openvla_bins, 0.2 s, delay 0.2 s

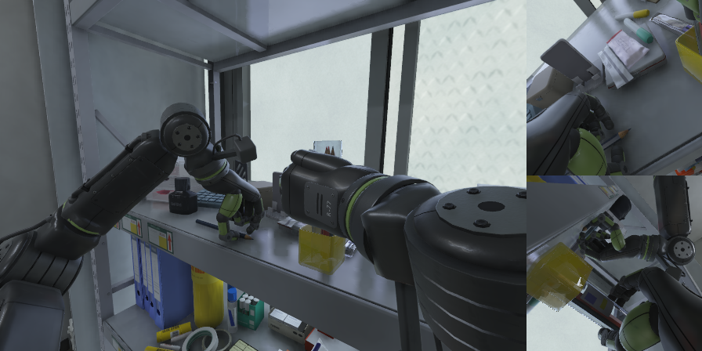R 87 12 325, 39 -21 90, -92 -5 39, 32, tips 15 23 124, 24 69 125, 7 71 125, -10 43 56, -22 42 51. L -40 117 435, -1 99 14, -61 10 -79, 13, tips 17 -27 106, 17 -66 108, 6 -44 74, -10 -40 66, -21 -39 60. Camera 1494, 0 -99 -14

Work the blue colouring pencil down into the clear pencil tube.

128 128 128 128 128 128 46 128 128 128 128 128 128 128 128 128 128 128 128 128 128 128 128 125 128 128 128 128 35 128 128 128 128 128 128 128 128 128 128 128 128 128 128 128
